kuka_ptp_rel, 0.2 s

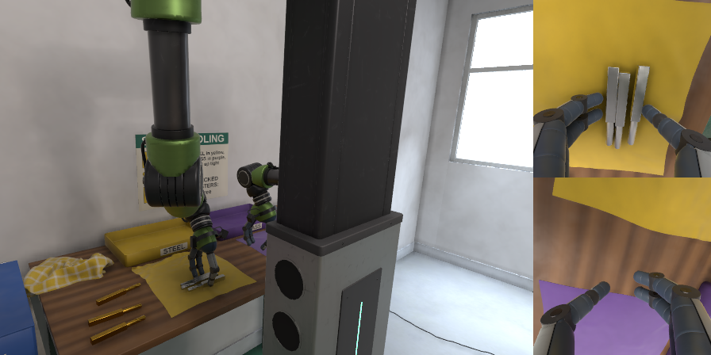R joints -6 -14 98 -7 -113 -15, 335 -201 902, 16 6 -98, 93 33 18, 30, tips 0 -24 145, 12 23 147, -12 23 146. L joints -34 2 73 22 -109 35, 319 15 860, 0 1 -100, -100 0 0, 50, tips 0 35 145, 12 -33 146, -12 -33 147. Torso joints 839. Base. Camera -428 457 1344, 73 -66 -21, -66 -75 4

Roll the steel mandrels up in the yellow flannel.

R: GRIP(30.5)
L: PTP_REL {A1 0.06, A2 -0.78, A3 3.13, A4 0.29, A5 -2.20, A6 0.89}
L: GRIP(49.7)
